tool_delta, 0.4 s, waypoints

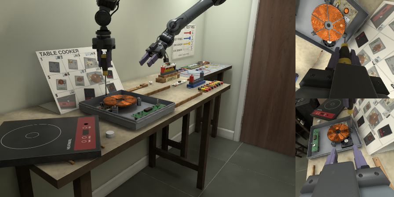R -8 204 1259, -56 54 -62, -74 0 67, 46. L -200 192 1121, 1 100 0, -97 0 22, 31. Base. Camera 1195, 0 30 95, 100 -2 0

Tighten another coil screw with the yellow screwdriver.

R500500500500500500500 L501500501499500504469 B500500500
